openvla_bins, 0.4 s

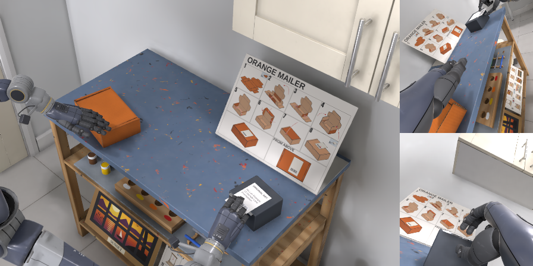R 101 212 1518, 43 -32 85, 30 -83 -47, 26, tips 15 26 124, 24 68 125, 6 67 125, -10 40 66, -21 39 60. L -389 18 1687, 17 73 66, -98 9 15, 30, tips 56 -104 74, 27 -143 97, 4 -154 102, -18 -145 97, -40 -123 85. Base. Camera 2039, 0 -74 -68

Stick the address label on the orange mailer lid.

128 128 128 128 128 128 32 128 133 128 128 124 128 128 123 128 128 128 128 128 128 128 128 128 128 128 128 128 79 128 128 128 128 128 128 128 128 128 128 128 128 128 128 128 128 128 128
